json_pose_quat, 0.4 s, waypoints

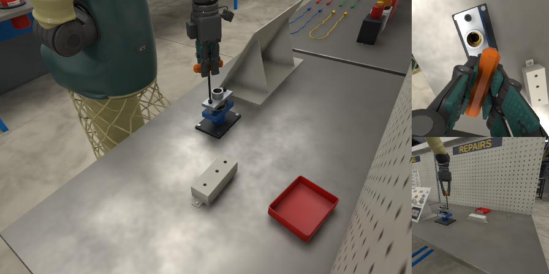R 603 -116 1091, 0 -1 -100, 81 -58 0, 17. Base. Camera 1014 -677 1458, -46 58 -67, 82 57 -6
{"arm": {"position": [0.603, -0.116, 1.091], "rotation": [0.002, 0.889, 0.458, -0.003], "gripper": 0.017}, "base": [0.000, 0.000, 0.000]}

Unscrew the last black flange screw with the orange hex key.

{"arm": {"position": [0.603, -0.117, 1.087], "rotation": [0.001, 0.938, 0.347, 0.000], "gripper": 0.000}}
